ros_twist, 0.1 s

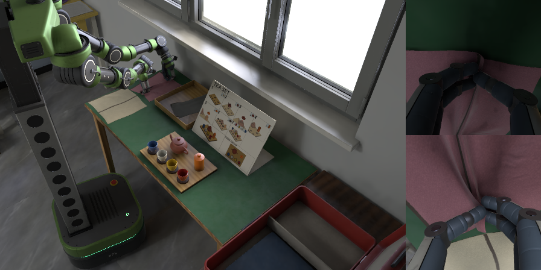R 481 319 16, 0 0 -100, 3 -100 0, 0, tips 0 8 139, 12 19 145, -12 19 145. L 660 358 14, 0 0 -100, 37 -93 0, 0, tips 0 8 140, 12 -2 143, -12 -2 143. Base. Camera -21 -1434 1338, 33 64 -69, 89 -46 0

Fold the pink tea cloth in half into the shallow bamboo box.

right_twist: {linear: {x: 0.002, y: 0.003, z: 0.040}, angular: {x: 0.00, y: 0.00, z: 0.00}}
right_gripper: {position: 0.000}
right_thumb: {thumb_x: 0.000, thumb_y: 0.000, thumb_z: 0.000}
right_index: {index_x: 0.000, index_y: 0.000, index_z: 0.000}
right_middle: {middle_x: 0.000, middle_y: 0.000, middle_z: 0.000}
left_twist: {linear: {x: -0.004, y: 0.001, z: 0.041}, angular: {x: 0.00, y: 0.00, z: 0.00}}
left_gripper: {position: 0.000}
left_thumb: {thumb_x: 0.000, thumb_y: 0.000, thumb_z: 0.000}
left_index: {index_x: 0.000, index_y: 0.000, index_z: 0.000}
left_middle: {middle_x: 0.000, middle_y: 0.000, middle_z: 0.000}
cmd_vel: {linear: {x: 0.000, y: 0.000}, angular: {z: 0.00}}
